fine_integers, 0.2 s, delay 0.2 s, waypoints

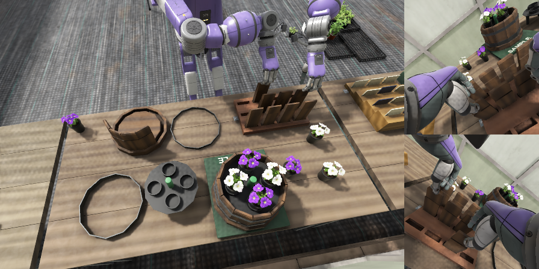R 410 186 184, -1 0 -100, 100 -6 -1, 26, tips 15 26 125, 21 67 126, 4 67 126, -13 68 122. L 492 321 183, 0 0 -100, -99 12 0, 26, tips 15 -26 125, 21 -67 125, 4 -67 125, -12 -68 122. Base. Camera 1005 -236 838, -50 10 -86, 24 97 -3
41026,18619,18373,-22826,-21536,72,2635,1492,2605,12470,2123,6734,12556,385,6746,12553,-1302,6763,12164,49211,32064,18339,20827,-23498,-29,2620,1518,-2589,12461,2102,-6708,12546,377,-6709,12507,-1228,-6804,12157,0,0,0

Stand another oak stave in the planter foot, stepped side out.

41050,19008,14168,-22972,-21408,19,1300,1492,3305,12470,2123,6134,12556,385,6146,12553,-1202,6263,12164,49265,32354,14210,21032,-23346,-36,1468,1518,-3189,12461,2102,-6208,12546,377,-6209,12507,-1228,-6305,12157,58,-58,-3
